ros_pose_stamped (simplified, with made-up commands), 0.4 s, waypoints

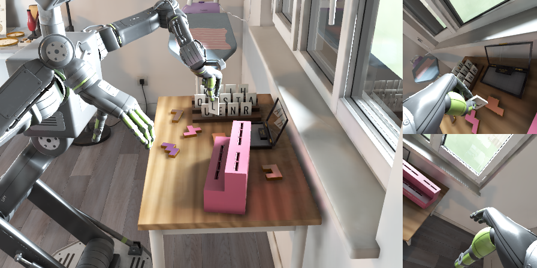R 316 -396 365, 0 0 -100, 100 0 0, 96, tips 15 -12 123, 21 106 124, 4 106 125, -13 107 122, -28 104 102. L 464 245 182, 2 2 -100, -46 -89 -3, 0, tips 15 -39 125, 16 -56 126, 6 -44 71, -10 -40 63, -22 -40 57. Base. Camera 572 -1181 812, -10 87 -48, 99 10 -2
right_pose: {position: {x: 0.3160, y: -0.3956, z: 0.3646}, orientation: {x: -0.707, y: -0.707, z: 0.001, w: 0.001}}
right_gripper: {position: 0.0960}
right_thumb: {thumb_x: 0.0150, thumb_y: -0.0120, thumb_z: 0.1231}
right_index: {index_x: 0.0211, index_y: 0.1057, index_z: 0.1242}
right_middle: {middle_x: 0.0039, middle_y: 0.1063, middle_z: 0.1253}
right_ring: {ring_x: -0.0125, ring_y: 0.1067, ring_z: 0.1216}
right_little: {little_x: -0.0281, little_y: 0.1044, little_z: 0.1022}
left_pose: {position: {x: 0.4639, y: 0.2454, z: 0.1815}, orientation: {x: -0.972, y: 0.235, z: -0.007, w: 0.012}}
left_gripper: {position: 0.0000}
left_thumb: {thumb_x: 0.0148, thumb_y: -0.0386, thumb_z: 0.1251}
left_index: {index_x: 0.0159, index_y: -0.0561, index_z: 0.1261}
left_middle: {middle_x: 0.0062, middle_y: -0.0437, middle_z: 0.0712}
left_ring: {ring_x: -0.0099, ring_y: -0.0403, ring_z: 0.0628}
left_little: {little_x: -0.0218, little_y: -0.0400, little_z: 0.0566}
base: {forward: 0.0000, left: 0.0000, turn_left: 0.000}

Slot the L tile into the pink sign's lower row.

right_pose: {position: {x: 0.3161, y: -0.3959, z: 0.3644}, orientation: {x: -0.707, y: -0.707, z: 0.001, w: 0.001}}
left_pose: {position: {x: 0.4742, y: 0.1331, z: 0.1895}, orientation: {x: -0.885, y: 0.466, z: -0.011, w: 0.010}}
left_thumb: {thumb_x: 0.0152, thumb_y: -0.0431, thumb_z: 0.1239}
left_index: {index_x: 0.0161, index_y: -0.0515, index_z: 0.1248}
left_middle: {middle_x: 0.0062, middle_y: -0.0437, middle_z: 0.0714}
left_ring: {ring_x: -0.0100, ring_y: -0.0404, ring_z: 0.0627}
left_little: {little_x: -0.0215, little_y: -0.0401, little_z: 0.0565}
base: {forward: 0.0000, left: -0.0001, turn_left: 0.000}
